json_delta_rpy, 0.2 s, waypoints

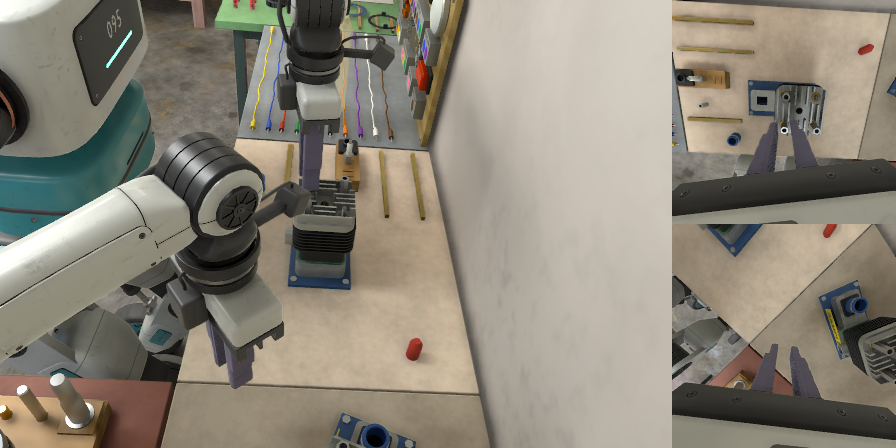R 340 -340 138, 0 0 -100, 63 -78 0, 22. L 404 -38 163, 0 0 -100, 21 -98 0, 22. Base. Camera 417 -621 644, 4 71 -70, 100 2 8

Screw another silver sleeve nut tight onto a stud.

{"right": {"position": {"x": -0.1, "y": 0.1, "z": -0.1}}, "left": {"position": {"x": 0.3, "y": -0.3, "z": 0.6}, "rotation": {"roll": 0.0, "pitch": 0.0, "yaw": 24.7}}}
